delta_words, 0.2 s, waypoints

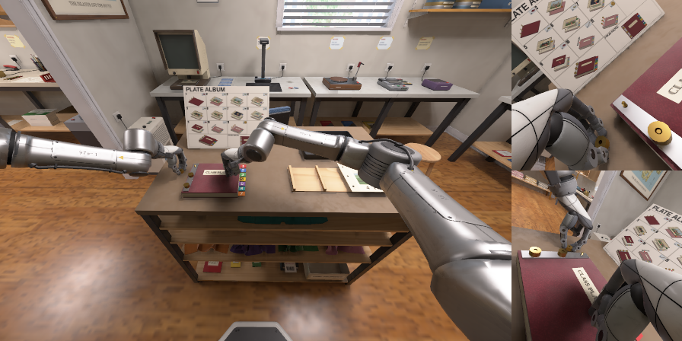R -109 473 499, -18 98 1, -63 -12 77, 0, tips 22 48 87, 18 54 135, 7 47 80, -11 44 72. L -331 498 558, 0 100 0, -18 0 -98, 12, tips 16 -34 134, 26 -64 135, 7 -61 136, -12 -46 60. Base. Head 0 42. Camera 516, 0 67 74, 100 0 0

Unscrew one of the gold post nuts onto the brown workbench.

R down 9 tipaway 0t500500500i499509501m499500499r500500500 L down 2 away 1 tipaway 0 close 2t500501500i499500500m500499500r500500500 B500500500 E501500
